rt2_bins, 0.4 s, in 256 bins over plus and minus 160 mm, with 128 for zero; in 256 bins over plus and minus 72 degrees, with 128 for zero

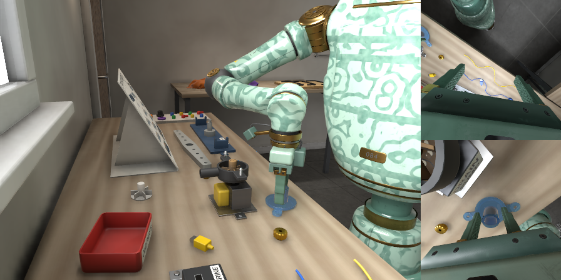R 319 -111 28, 0 1 -100, -83 -56 0, 46. L 319 249 286, -1 0 -100, -1 100 0, 110. Base. Camera 847 327 366, -57 -77 -30, -81 59 0

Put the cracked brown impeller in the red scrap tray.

0 130 127 183 128 128 131 148 128 128 128 128 128 128 0 128 128 128
